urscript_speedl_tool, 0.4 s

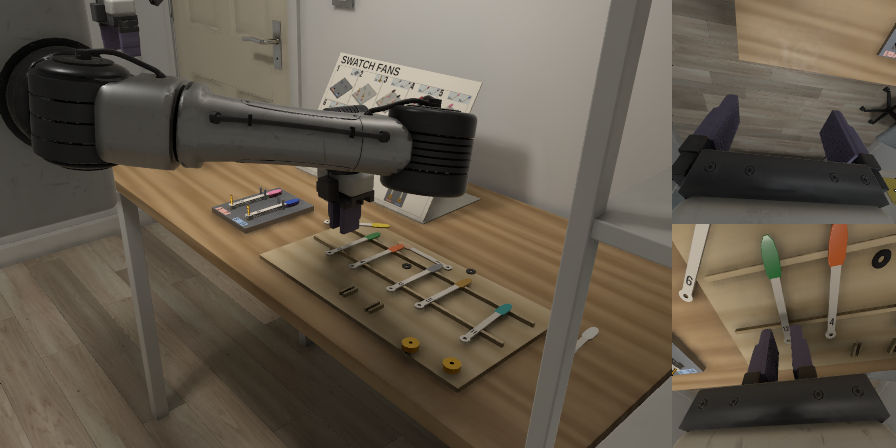R 17 470 968, 0 100 0, 64 1 -77, 18. L -461 234 1339, 0 100 0, 63 0 -78, 94. Base. Camera 538, 0 44 90, 100 0 0

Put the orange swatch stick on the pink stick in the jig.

speedl(in_tool([0.015, 0.130, 0.050, 0.00, 0.00, 0.00]), a=5) # right
rq_move(207) # right
speedl(in_tool([0.000, 0.000, 0.000, 0.00, 0.00, 0.00]), a=5) # left
rq_move(0) # left
set_base([0.000, 0.000, 0.000])
